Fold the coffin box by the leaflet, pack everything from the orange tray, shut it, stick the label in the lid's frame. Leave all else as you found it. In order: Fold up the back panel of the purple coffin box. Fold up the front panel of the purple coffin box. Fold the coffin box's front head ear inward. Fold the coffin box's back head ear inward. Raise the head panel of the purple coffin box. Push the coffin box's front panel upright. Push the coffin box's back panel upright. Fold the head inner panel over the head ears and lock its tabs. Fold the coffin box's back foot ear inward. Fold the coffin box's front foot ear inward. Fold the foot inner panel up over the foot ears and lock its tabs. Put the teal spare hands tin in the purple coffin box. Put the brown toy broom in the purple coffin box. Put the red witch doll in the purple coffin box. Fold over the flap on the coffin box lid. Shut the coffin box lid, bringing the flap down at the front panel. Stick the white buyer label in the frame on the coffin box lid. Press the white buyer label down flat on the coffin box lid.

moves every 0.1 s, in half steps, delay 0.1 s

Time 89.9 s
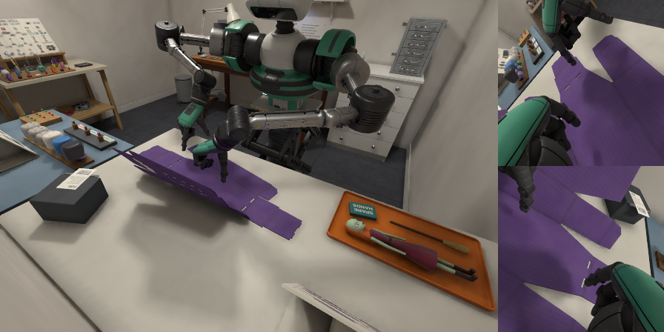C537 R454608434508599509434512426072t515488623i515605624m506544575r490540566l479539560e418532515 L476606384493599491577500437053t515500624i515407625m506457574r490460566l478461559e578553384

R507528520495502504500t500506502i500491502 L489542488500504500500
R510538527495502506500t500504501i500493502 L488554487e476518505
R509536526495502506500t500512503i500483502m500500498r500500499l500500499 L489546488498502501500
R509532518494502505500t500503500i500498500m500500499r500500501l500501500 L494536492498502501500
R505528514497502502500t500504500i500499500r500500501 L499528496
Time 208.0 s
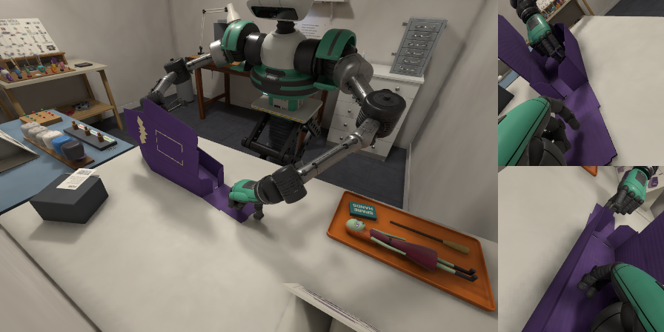C537 R442619417499600500569501427071t515505624i523593625m506588624r490540565l479539559e423566515 L502619359490599508577513437041t515491616i515415619m506456575r490460566l479461559e586558385

hold
Lt500501501
hold
hold
L491516504t500501502
L484516509
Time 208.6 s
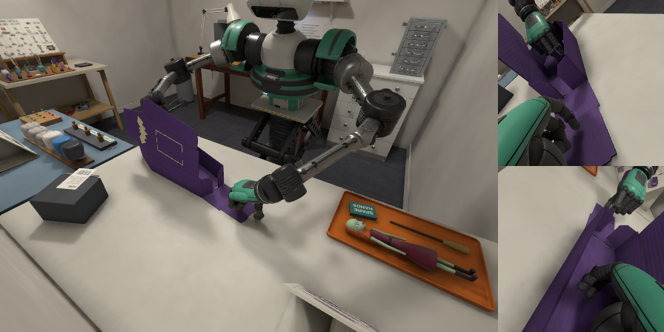C537 R442619417499600500569501427071t515505624i523593625m506588624r490540565l479539559e423566515 L502619359490599508577512437041t515491616i515415619m506456575r490460566l479461559e586557385

L481516514t500501502
L481518514
L481518514t500498501
L481518514t500497500
L486518511t500496500
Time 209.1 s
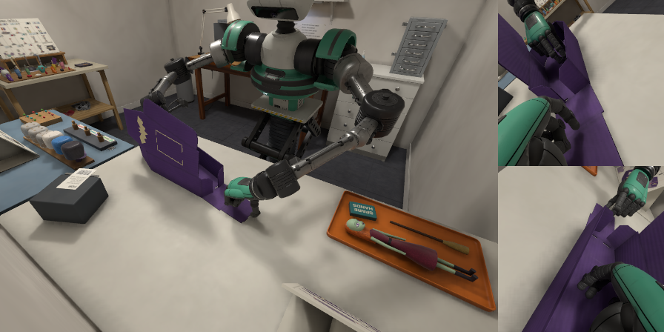C537 R442619417499600500569501427071t515505624i523593625m506588624r490540565l479539559e423566515 L498619362491599507577512437044t515495618i515415619m506456575r490460566l479461559e585558385

L490516507t500496500
L495508504t500495500
L495498504t500495499
L494488502503502500500e500488497
L491476504500502497500t501495498
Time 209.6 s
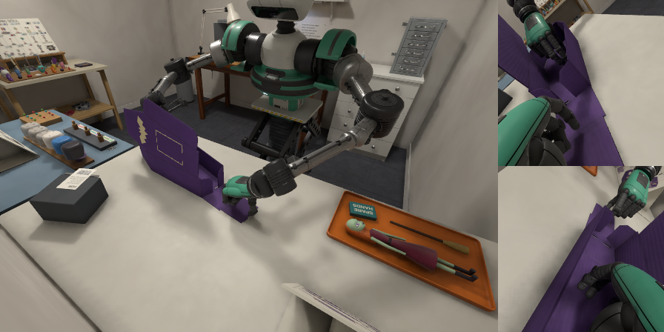C537 R442619417499600500569501427071t515505624i524593625m506588624r490540565l479539559e422566515 L498619363491599508577512437043t514494619i515415619m506456575r490460566l479461559e585557385

L486470508493500490500t501494498
L480472513487500482500t500494498
L475478516482502476500
L474486519480502473500t500494498
L474492519477502472500
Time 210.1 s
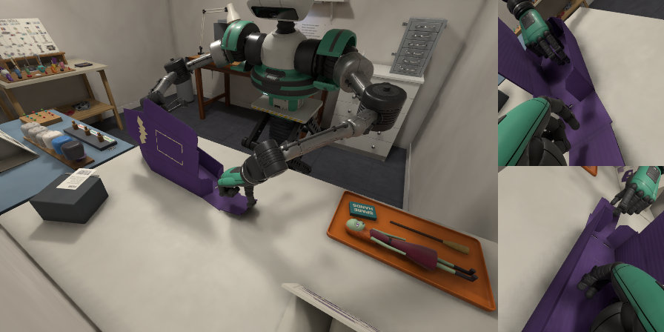C537 R442619417499600500569501427071t515505624i524593625m506588624r490540565l479539559e422566515 L496612364504600498577495436043t515493618i515415619m506456575r490460566l479461559e582550384

L474496519477502472500t500493498
L474498519477502472500
L473502517477500472500t499492498e450470503
L474504519477500472500
L478502514480500477500t499492497
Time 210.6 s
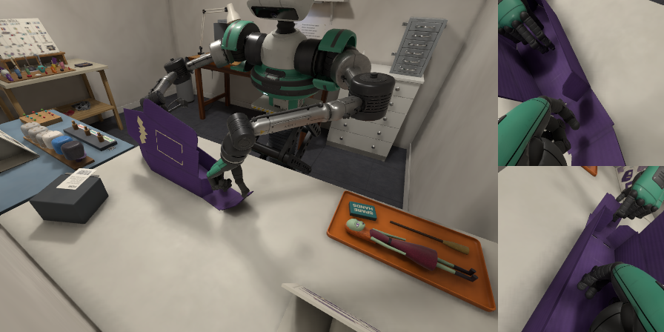C537 R442619417499600500569501427071t515505624i524593625m506588624r490540565l479539559e423566515 L492610367528593477572464440043t516494618i515415619m506456575r490460566l479461559e570543384

L501494494496500495500t499492497
L527484473515500516500t499492497
L543488461526500528500
L546496458528500531500t500503502
L546504458527498530500t500506503
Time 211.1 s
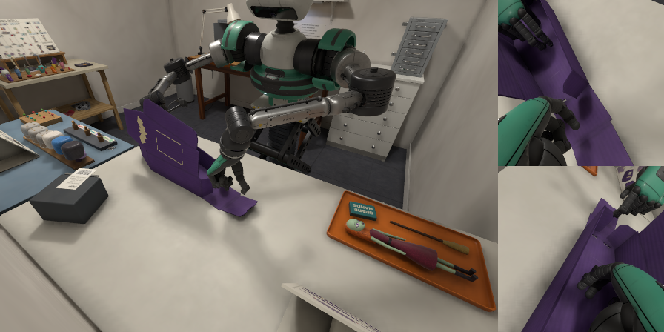C537 R442619417499600500569501427072t515504624i524594625m506588624r490540565l479539559e423566515 L497607364522596482573471439035t515485615i515415619m506456575r490460566l479461559e579545383

L552502456526496528500
L567496450522494526500e565512507
L584490445518492521500e567504510
L593484444515490516500e568500514
L587484450511490512500e558500514
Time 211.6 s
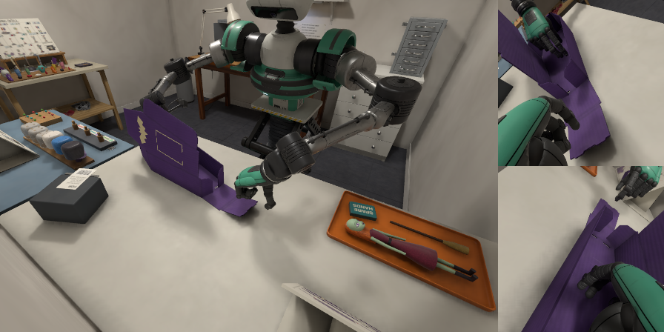C537 R442619417499600500569501427075t515501624i524594625m506589624r490540565l479539559e423566515 L513606353500600500580500439041t515491618i515415619m506456575r490460566l479461559e596548385

L558490467508492507500
hold
hold
hold
hold
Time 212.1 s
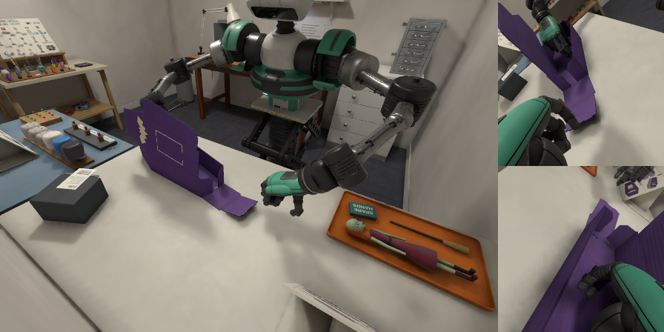C537 R442619417499600500569501427075t515501624i524594625m506589624r490540565l479539559e422566515 L523603348495600504582507443041t515491618i515415619m506456575r490460566l479461559e601548387

Lt500501500i500499500
Lt501505503i501494504m499499511
Lt501512506i504487507m498486535
Lt498516505i505486506m499463547
Lt496515502i506489502m501443537
Lt502508500i505495500m502456517
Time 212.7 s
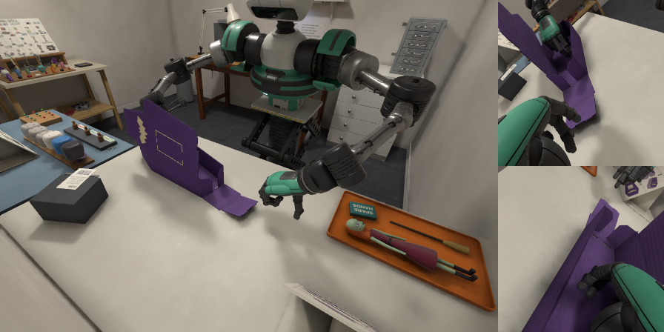C537 R442619417499600500569501427075t515501624i524594625m506588624r490540565l479539559e422566515 L523603348495600504582507443082t513508624i520398625m505424623r490460566l479461559e601548387

Lt502504499i503496499m502473502
Lm500488499
hold
Lm500496500
hold
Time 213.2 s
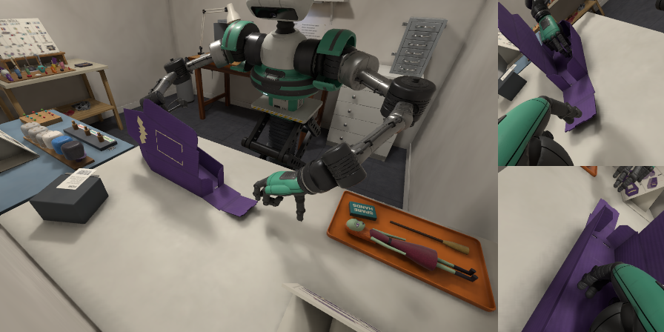C537 R442619417499600500569501427075t515501624i524594625m506588624r490540565l479539559e422566515 L523603348495600504582507443096t515512623i523395624m506394625r490460566l479461559e601548387

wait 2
L498530497t500492502i500503501m500503500
L498556497498500497500t500488502i500508501m500508500
L497574500498500494500i500511500m500513500
L491568504495500494500t500488502i500503501m500504501
L474546519496500495500t500499500i501495498m500501500
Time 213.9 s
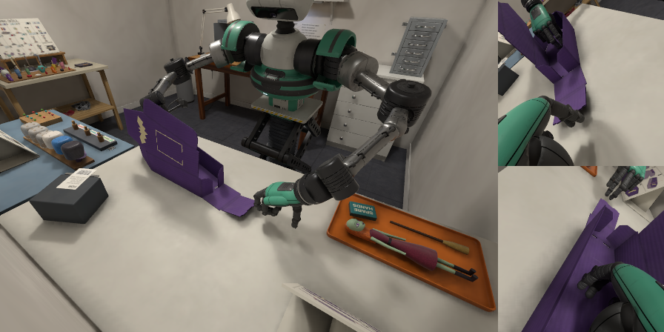C537 R442619417499600500569501427075t515501624i524594625m506588624r490540565l479539559e422566515 L523615348498600503582503443080t515499625i523405627m506404625r490460566l479461559e599552386

L458520531t499500500i501498499m500503500
L449500538504500505500i500501499m500504500e490498497
L447498542508500511500t500501500i500504499m501499500
L447494542515502521500t501484500i500495499m501499500r500499499l500500499
Ri500504500 L449494543520502527500t502470498i500497499m501502499r500500497l501500497
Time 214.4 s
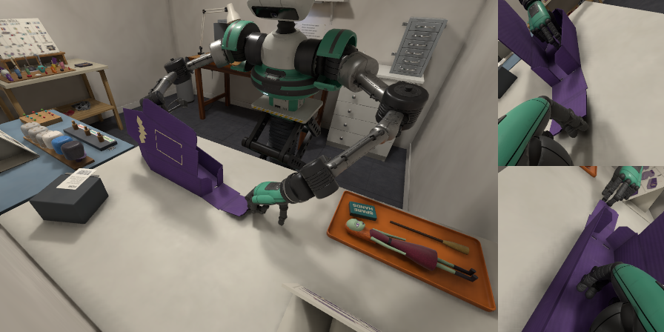C537 R442619417500600500569500428072t515500624i523586625m506589625r490540565l479539559e423566515 L514616355491599506583511445059t515497625i523423628m505422624r490460566l478461559e598553387

Rt500499500i501510500m500506501r500500502l500500501 L453494537525502531500t500503499i501483496m501482501r500500501l500500501
Ri501514499 L456496535527502533500i501478496m502476501r500500501
Ri501519499m500507500r500500501 L459500533525504534500i502472496m502471502l500500502
Ri501521498 L461508534524504532500i502472495m502474501
Ri501522498m501506500 L463506527523502530500i501491498m502486499e488546511
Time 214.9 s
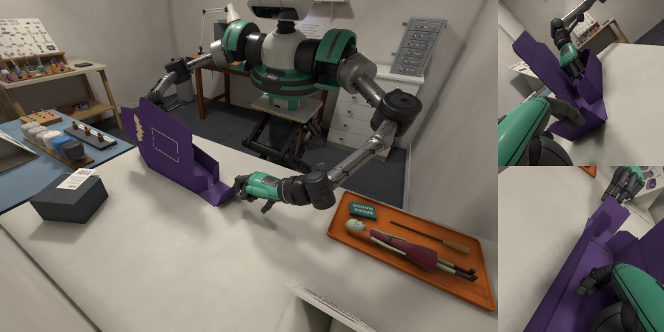C537 R442619418500600500569500427075t515501624i523588625m506594624r490540566l478539559e422566516 L503612365460588528572548450086t515499624i524399623m507396625r490460566l479461560e597561388

Ri501522498m501505501 L467496522524500532500i500503501m501495499e486554515
Rt500499500i500506499 L468494521525500534500i499508503m501500500e483560520
Ri500493501m500507503 L464494522525500534500m500503501e475564524
Rt499501501i500490502m500509504 L458496521524500532500i500503501m500504501e465566526
Rt499502501i500492502m500510504 L457500519523498530500m499504501e460562530
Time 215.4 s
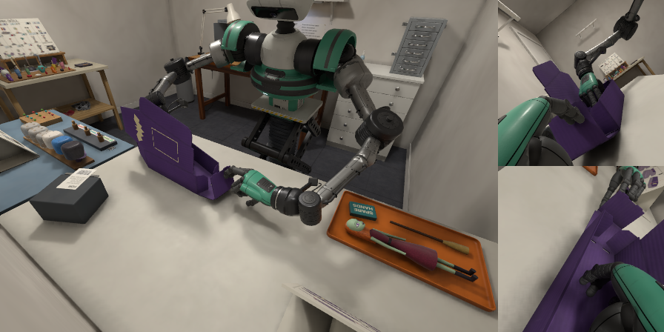C537 R442619417499600500569501427082t515498624i524598625m506591624r490540566l478539559e422566515 L494609371438565544554576463082t515500624i524406625m508400625r490460566l479461560e592576393

Rm500511504 L470502513516498521500m499504501e471542521
Ri499496500m500512503 Lm499504500
Rt499502500i499496500m500513503 Lm499504500
Rt499502500 Lm499504500
Rm500514502
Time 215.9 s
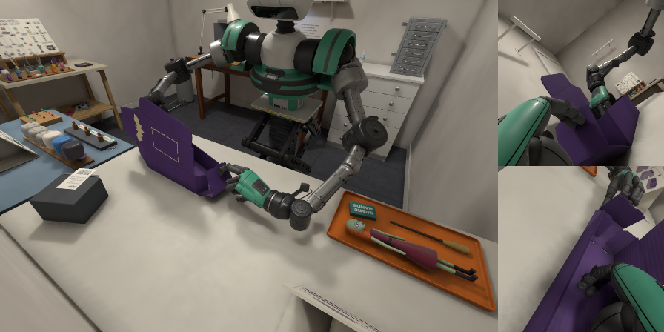C537 R442619417499600499569500427079t515499625i523593625m506591625r490540566l478539559e423566516 L492609372434559546549581467079t515500624i524407625m506405625r490460566l479461560e589581396

Rt499502500i500499500m500514502 L490506503t500493500i500506500m500505500
Rt499502500i501500500m500515502 L478508514502500503500t500487500i500511500m500509500e490518510
Ri501501500m500516502 L470502520i500512500m500512500e486526515
L470492520504500502500t500495500i500502500m500503499e489524516
Ri500501500 L475478516500500497500t501483499i499507500m500508499r500500498l500500498e499514508
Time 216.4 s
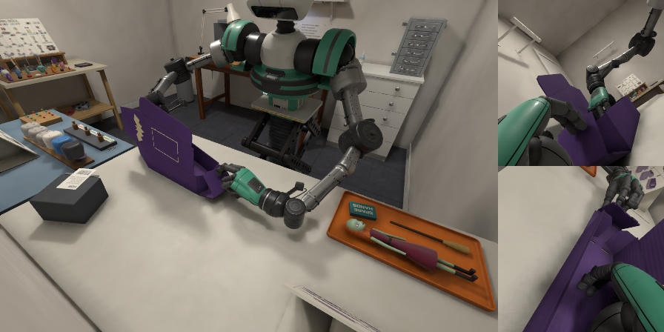C537 R442619417499600499569500427079t515499624i524594625m507592625r490540566l478539559e422566516 L487608376433557547547582468056t515488624i524419625m506417625r490460566l479461560e587585398

Rt498502500m499516502 L475472516495500494500t502469494i499514498m500514497r500500497e504506505
L470470517489500486500t503463491i499519497m500518496l501500497e508496497
Rm499517501 L464472522486500481500t502478494i499511498m500510498r500500497
L460486527486500478500t500491498i500509499m500508499r500500497l501499498
L457504529488500481500t499505503i500503501m500502502l501499498
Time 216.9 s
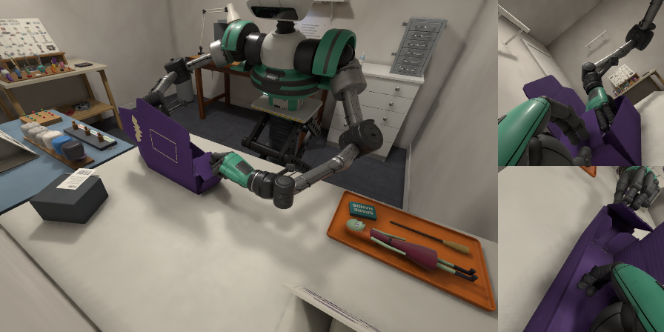C537 R442619417499600499569500427078t515500624i524594625m506592625r490540566l478539559e422566516 L479602383442570541558571461007t517456618i523434624m506434622r490460561l479460556e588583397

Rm500517501 L466514521492500486500t499512505i501500501m500498502r500500497l500500498
Rt499501500 L480514510t499514505i500498501m500495502l500500498
Rm500518501 L493512498499500498500t499506502i500501500m500500501r500499498l500500498
Lt499513502i501494501m500495502r500500506l500501505
L499508496t499516501i501487501m500489502
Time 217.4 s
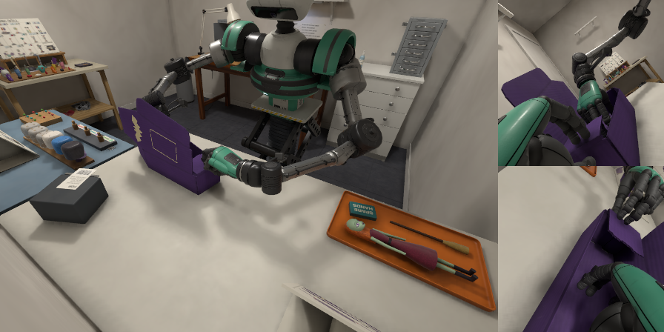C537 R442619417499600499569500427078t515500624i524594625m506593625r490540566l478539559e422566516 L476603385444573539560568458028t515473624i524430625m506429625r491460562l479461556e586583396

Rt499500500 Lt500517501i500483500m500485501
Li500488500m500487500
Li500497500m500492500l500500501
R498504497500500500500m499519500 Li500503500
Lm500499500
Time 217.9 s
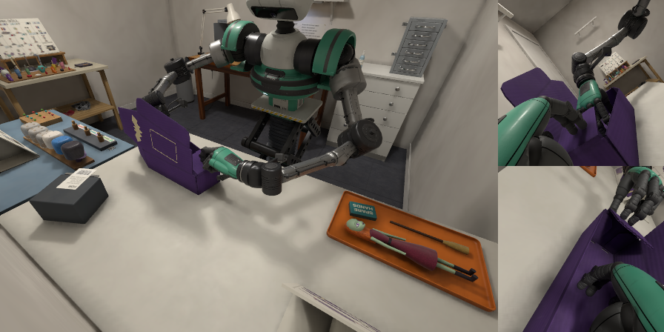C537 R442619417500600497568498427085t514500624i524594625m506606626r490540566l478539559e422566516 L476604385444573539561568459056t515487624i524417625m506413626r490460565l479461560e586583397

L498502497i500504500m500504500r500500501
R500504497t499501500m500490500 Lm500506500
Rm501485500
Rm501486500 Li499502500
Rm501489500 Lm500503500
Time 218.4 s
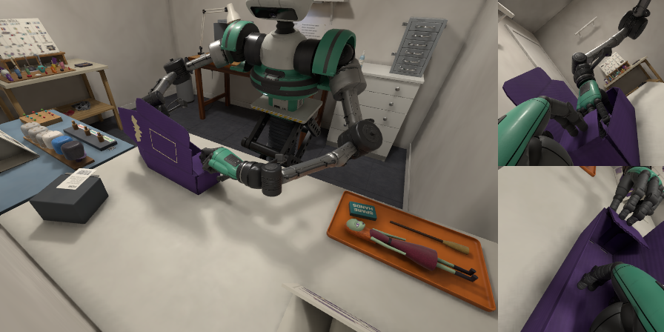C537 R442619416499600499569500427082t515499624i524594625m506598625r490540566l478539559e422566516 L476603384444573539561568459053t515487624i524420626m506418626r490460566l479461560e586583396

Rm500492500
hold
Rm500496500 Lm500502499
R500514503504500502500t501501501 L500500503
R501530504508498501500 L500498503498500501500
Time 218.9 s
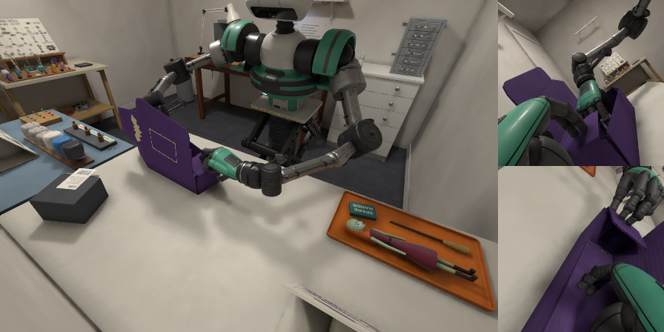C537 R442619416499600499569500427079t514499624i524594625m507592624r490540566l478539559e422566516 L476603385444573539560568459051t515487624i523421625m506420625r490460566l479461560e586583397

R502536506510498503500m500499501 L500498503i501499500
hold
R500538507m500500502
hold
Rm500501502 Lm500500501
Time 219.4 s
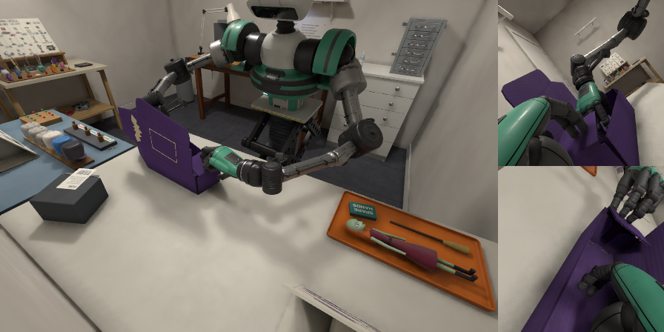C537 R442619416499600500569500428079t514499625i523594625m506592624r490540566l478539559e423567515 L477603385444573539560568458052t515487624i524420625m506420625r490460566l479461560e586583397

Rt502502500i501501500m500502502 L493502500
L483502510
Rm500503503 L474506519
Rt502502500 L476516515498502497500
Ri501501501m500504503 L485526506495500494500
